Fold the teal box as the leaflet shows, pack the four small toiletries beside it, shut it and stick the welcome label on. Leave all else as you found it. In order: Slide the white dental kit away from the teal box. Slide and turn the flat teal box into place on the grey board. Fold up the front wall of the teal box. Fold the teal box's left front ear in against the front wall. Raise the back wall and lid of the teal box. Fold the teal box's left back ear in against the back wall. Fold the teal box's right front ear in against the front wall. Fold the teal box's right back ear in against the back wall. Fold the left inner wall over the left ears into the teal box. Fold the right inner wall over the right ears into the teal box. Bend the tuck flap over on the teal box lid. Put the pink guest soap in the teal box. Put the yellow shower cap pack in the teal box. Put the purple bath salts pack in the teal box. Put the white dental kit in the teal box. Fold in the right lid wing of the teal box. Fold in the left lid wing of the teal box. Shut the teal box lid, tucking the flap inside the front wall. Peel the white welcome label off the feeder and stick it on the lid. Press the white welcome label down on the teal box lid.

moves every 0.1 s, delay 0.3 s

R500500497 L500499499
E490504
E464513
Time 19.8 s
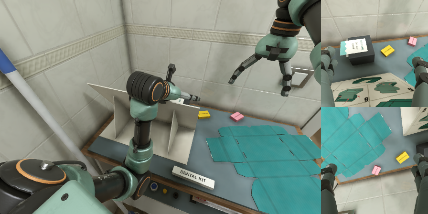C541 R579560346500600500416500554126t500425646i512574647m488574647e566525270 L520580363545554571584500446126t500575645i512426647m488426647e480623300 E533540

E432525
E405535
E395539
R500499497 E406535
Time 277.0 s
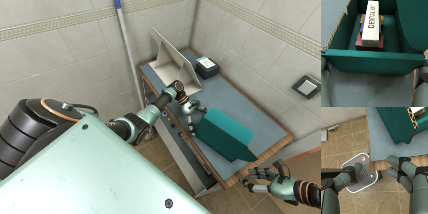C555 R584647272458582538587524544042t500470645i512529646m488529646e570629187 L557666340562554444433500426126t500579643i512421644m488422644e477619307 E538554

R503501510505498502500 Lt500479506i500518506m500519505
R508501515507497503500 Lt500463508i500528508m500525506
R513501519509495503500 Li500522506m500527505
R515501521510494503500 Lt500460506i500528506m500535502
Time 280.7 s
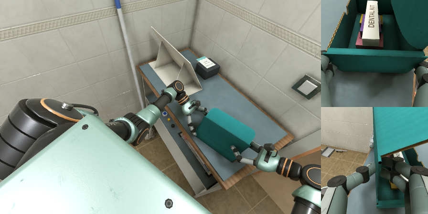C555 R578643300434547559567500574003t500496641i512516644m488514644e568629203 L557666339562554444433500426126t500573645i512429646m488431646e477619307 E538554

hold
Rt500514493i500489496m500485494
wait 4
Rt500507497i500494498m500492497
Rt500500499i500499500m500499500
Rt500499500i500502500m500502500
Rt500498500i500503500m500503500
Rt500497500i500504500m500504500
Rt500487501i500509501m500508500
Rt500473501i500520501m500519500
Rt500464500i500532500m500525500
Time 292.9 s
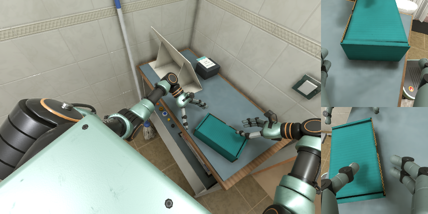C555 R597647323447572545573512567052t500465645i512534646m488534646e580616234 L550659346562554444433500425126t500584640i512417641m488417641e472618311 E538554

L492496502500486507500t500490505i500510505m500510505
L490495502499484508500t500489505i500511505m500511505
L490495502499484509500t500490504i500511504m500510504
L491495503499484509500t500494502i500509502m500509502
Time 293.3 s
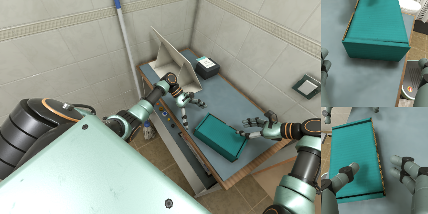C555 R597647323447572544573512567052t500465645i512534646m488534646e579616234 L549659346564557448439497421126t500583641i512417641m488418642e470619310 E538554

L492495503499484509500t500496501i500514501m500514501
L492495503499485509500t500497500i500513500m500513500
L492495502499485509500t500495500i500512500m500512500
L492495502499485508500t500490500i500512500m500511500
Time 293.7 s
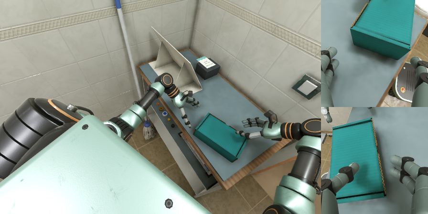C555 R597647323447572544573512567052t500465645i512534646m488534646e580616234 L545657349567565463460489409124t500572646i512431646m488431646e462623305 E538554

L492495503500484508500t500490500i500513500m500512500
L491495503500484509500t500490499i500513500m500512500
L492495503499484509500t500491499i500512500m500512500
L492495502499484509500t500491500i500512500m500512500
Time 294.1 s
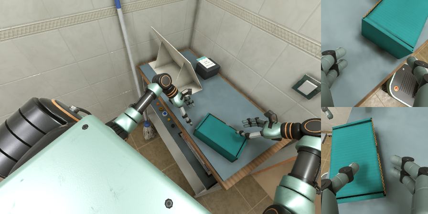C555 R597647323447572544573512567052t500465645i512534646m488534646e580615234 L542656350565573478484484403100t500564646i512446646m488446647e457624301 E538554

L492495503499484509500t500491500i500511500m500512500
L493495503499485509500t500490500i500505500m500505500
L493495503499485509500t500490500i500504500m500505500
L493495503499485509500t500490500
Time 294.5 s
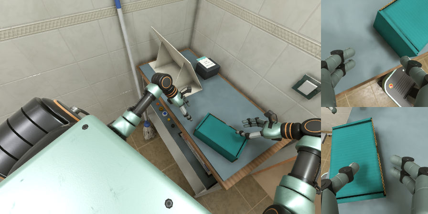C555 R597647323447572544573512567052t500465645i512534646m488534646e580615234 L538654352558581492510483402075t500553645i512461646m488460647e455626297 E538554

L492495503499485509500t500489500
L492495503499484509500t500493499i500507499m500507499
L493495503500484509500t500498500i500501500m500501500
L493495503500484509500t500495499i500504499m500504499
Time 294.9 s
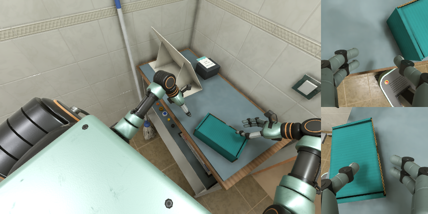C555 R597647323447572545573512567052t500465645i512534646m488534646e580615234 L534653354547588502535484408058t500541646i512466646m488466647e458627295 E538554

L493495503499485509500t500498500i500498500m500497500
L492495503499485509500
L492495504499484509500
L493496504499484509500i500498501
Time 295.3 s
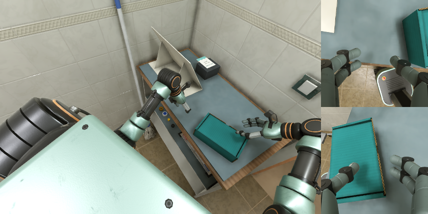C555 R597647323447572545573512567052t500465645i512534646m488534646e580616234 L531651357533594511558490419048t500535645i512469646m488470646e464627293 E538554

L493496503500485509500
L496497501500491506500
L498498500
hold
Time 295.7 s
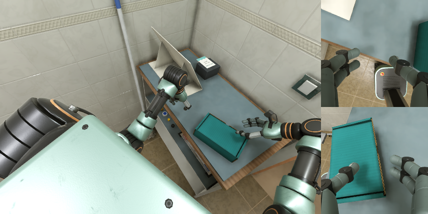C555 R597647323447572545573512567052t500465645i512534646m488534646e580615234 L528649359517597516576497435050t500534645i512467646m488467646e471626293 E538554

hold
hold
hold
hold
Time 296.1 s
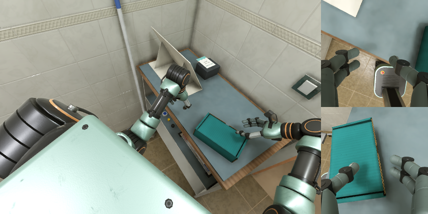C555 R597647323447572545573512567052t500465645i512534646m488534646e580616234 L527649359513598516579500439050t500534645i512466647m488467646e474626293 E538554

L500500500
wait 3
R499496499 L500497499
R499490499e501490502 L500490499e502491501
R499482499e502481502 L500481499e501482501
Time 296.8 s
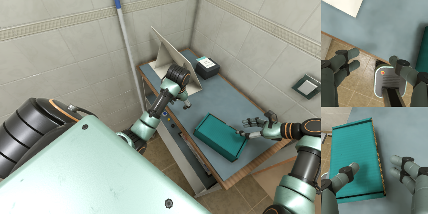C555 R597647323447572545573512567052t500465645i512534646m488534646e580616234 L527649359513598516579500439050t500534645i512466647m488467646e475626293 E538554

R500475499e502476502 L499475499e501477501
R499475499e502477502 L499475498e502478502
R499475499e502477502 L499476499e502478502
R499480499e501478501 L500480499e501479500
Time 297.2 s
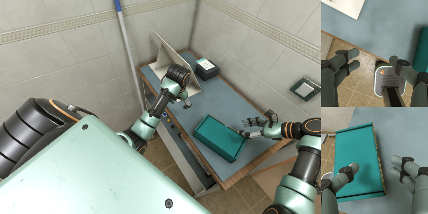C555 R597646323447572545573512567052t500465645i512534646m488534646e580615234 L527649359513598516579500439050t500534645i512466647m488467646e475625293 E538554

R500488499e501482501 L500488499e500483499
hold
hold
hold
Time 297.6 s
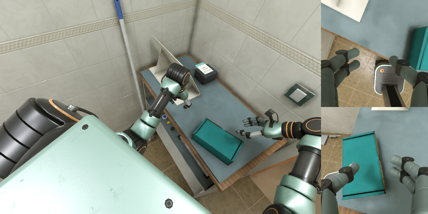C555 R597646323447572545573512567052t500465645i512534646m488534646e580616234 L527648359513598516579500439050t500534645i512466647m488467646e475626293 E538554

hold
hold
B500502497
B502507488
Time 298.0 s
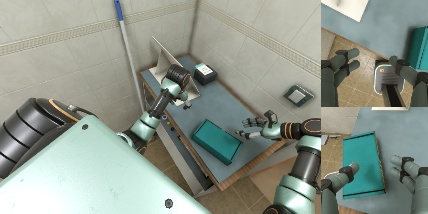C555 R597647323447572544573512567052t500465645i512534646m488534646e580615234 L527649359513598516579500439050t500534645i512466647m488467646e475626293 E538554

B505515476
L498500501 B508523464
B510530451
B512536442
B515541434
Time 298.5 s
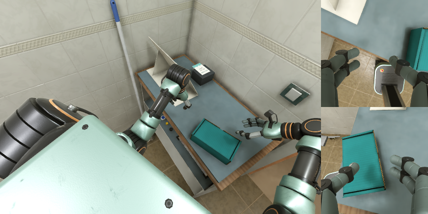C555 R597647324447572545573512567052t500465645i512534646m488534646e579616235 L527649360513598516579500439050t500534645i512466647m488467646e474626294 E538554

B516544428
B517545423
B517546422
B517545425
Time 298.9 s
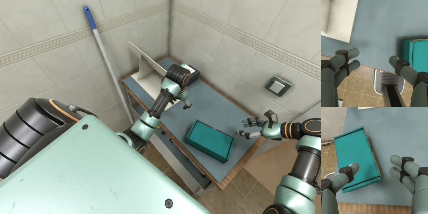C555 R597647323447572545573512567052t500465645i512534646m488534646e580615235 L527649360513598516579500439050t500534645i512466647m488467646e475626293 E538554

B517544427
B515540433
B513536441
B511531449
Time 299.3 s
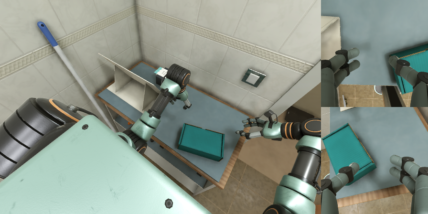C555 R597647323447572545573512567052t500465645i512534646m488534646e580615234 L527649359513598516579500439050t500534645i512466647m488467646e475626293 E538554

B508525459
B505516473
B503509485
hold
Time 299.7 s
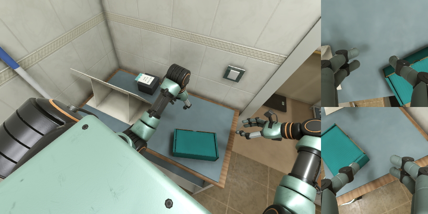C555 R597647323447572544573512567052t500465645i512534646m488534646e580615234 L527649359513598516579500439050t500534645i512466647m488467646e475626293 E538554

hold
hold
hold
hold
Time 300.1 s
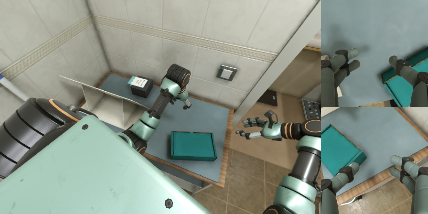C555 R597647323447572544573512567052t500465645i512534646m488534646e580616233 L527649359513598516579500439050t500534645i512466647m488467646e475626292 E538554

hold
hold
hold
hold
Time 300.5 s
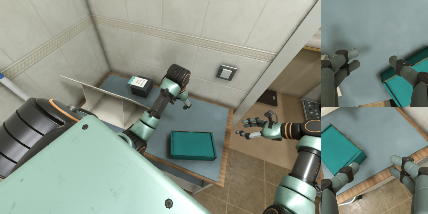C555 R597647323447572545573512567052t500465645i512534646m488534646e580615234 L527649359513598516579500439050t500534645i512466647m488467646e474626293 E538554

L483500512500494498500
L467501525500487497500
L459502531501485496500
L460502531501485496500
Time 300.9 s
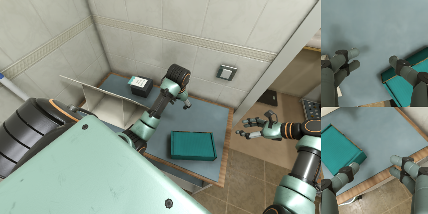C555 R597647323447572545573512567052t500465645i512534646m488534646e580615234 L527649359513598516579500439050t500534645i512466647m488467646e474626293 E538554

L460502530500485496500
L461501529500485496500
L462501529501485496500
L462502529501485496500
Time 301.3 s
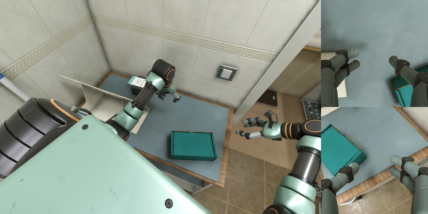C555 R597647323447572544573512567052t500465645i512534646m488534646e580615234 L512650371514597520590496456050t500534645i512467647m488467646e456623303 E538554

L461501530501485496500
L461501530501485496500
L461501530501484496500
L462501529501485496500
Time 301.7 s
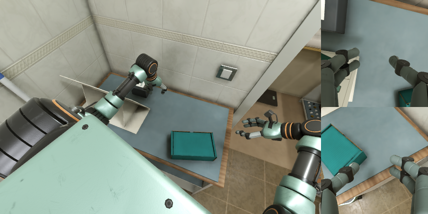C555 R597647323447572545573512567052t500465645i512534646m488534646e580615234 L497651383515596523596491474050t500534645i512467647m488467646e437615312 E538554

L462501529501485496500
L462501529501485497500
L462501529501485497500
L461501530501485496500
